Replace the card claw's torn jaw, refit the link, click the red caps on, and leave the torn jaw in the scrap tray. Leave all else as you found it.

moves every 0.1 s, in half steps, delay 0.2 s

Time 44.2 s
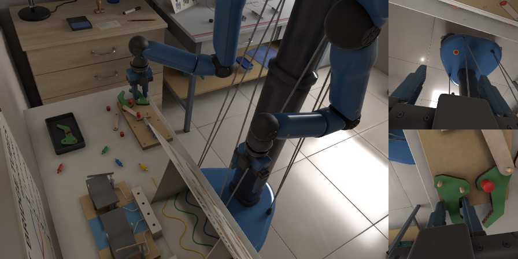C546 R465708491500600500413500452032e544662493 L562699389500600500442500582094e634652422

R497466495500502500500
R493458486500504500496
R481464462500510500500
R470478440501518498500
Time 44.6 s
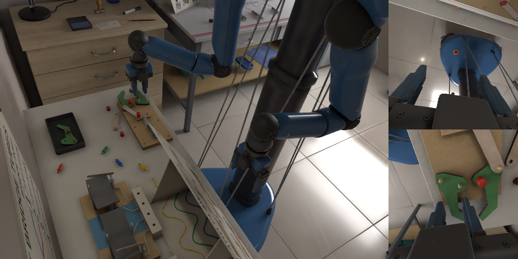C546 R464701490500600500412500453032e542662493 L563699389500600500442500582094e634652422

R462490424501522498500
R456498414498524499500
R454500409498526501500
R455502410498526501500
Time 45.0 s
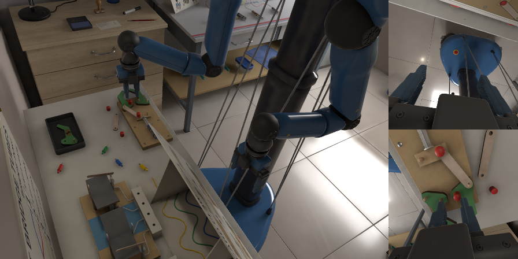C546 R456698473500600501405500468028e530662492 L562699389500600500442500582094e634652422

R463512422498522499500
R469524438498518499500
R481534462500512500500
R492534483
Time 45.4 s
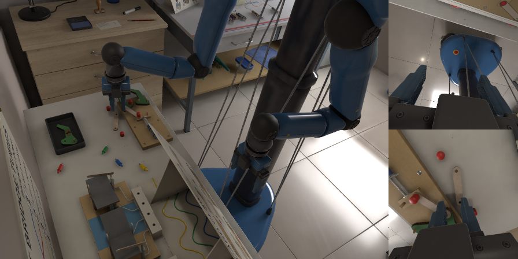C546 R448700456500600500401500484028e519661486 L562699389500600500442500582094e634652422

R497520497
R500506500498500501500
hold
hold
